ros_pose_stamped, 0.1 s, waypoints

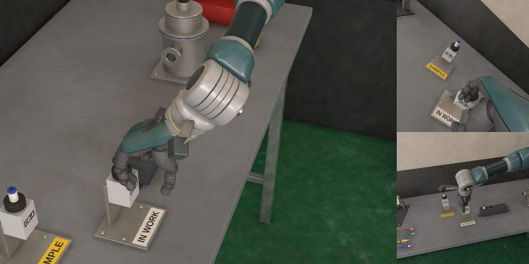R 590 64 134, 0 0 -100, 98 -19 0, 43, tips 15 17 124, 24 72 124, 6 76 125, -10 40 66, -21 39 59. Base. Camera 415 776 836, 10 -77 -63, -99 -14 1
pose: {position: {x: 0.5902, y: 0.0640, z: 0.1342}, orientation: {x: -0.770, y: -0.638, z: -0.001, w: 0.000}}
gripper: {position: 0.0428}
thumb: {thumb_x: 0.0147, thumb_y: 0.0165, thumb_z: 0.1240}
index: {index_x: 0.0236, index_y: 0.0724, index_z: 0.1244}
middle: {middle_x: 0.0060, middle_y: 0.0763, middle_z: 0.1251}
ring: {ring_x: -0.0099, ring_y: 0.0402, ring_z: 0.0657}
little: {little_x: -0.0212, little_y: 0.0387, little_z: 0.0591}
base: {forward: 0.0000, left: 0.0000, turn_left: 0.000}

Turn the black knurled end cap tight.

pose: {position: {x: 0.6278, y: 0.0528, z: 0.1335}, orientation: {x: -0.770, y: -0.638, z: -0.001, w: 0.001}}
gripper: {position: 0.0439}
thumb: {thumb_x: 0.0148, thumb_y: 0.0163, thumb_z: 0.1240}
index: {index_x: 0.0240, index_y: 0.0756, index_z: 0.1247}
middle: {middle_x: 0.0062, middle_y: 0.0762, middle_z: 0.1253}
ring: {ring_x: -0.0100, ring_y: 0.0404, ring_z: 0.0653}
little: {little_x: -0.0209, little_y: 0.0386, little_z: 0.0591}
base: {forward: 0.0000, left: -0.0002, turn_left: 0.000}
